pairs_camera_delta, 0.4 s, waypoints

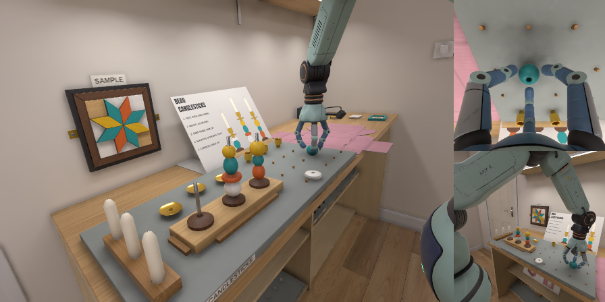R 305 -19 794, 9 95 30, -96 17 -24, 47, tips 0 -31 147, 27 16 147, -27 16 147. Base. Camera 1109, -9 -95 -31

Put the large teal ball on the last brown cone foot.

position x=+1 y=+12 z=+4 rotation rx=-0.1 ry=+0.5 rz=-0.1 grip=-12 thumb thumb_x=+0 thumb_y=+6 thumb_z=+0 index index_x=-5 index_y=-3 index_z=+0 middle middle_x=+6 middle_y=-3 middle_z=+0 | base forward=+0 left=-1 turn_left=+0.0
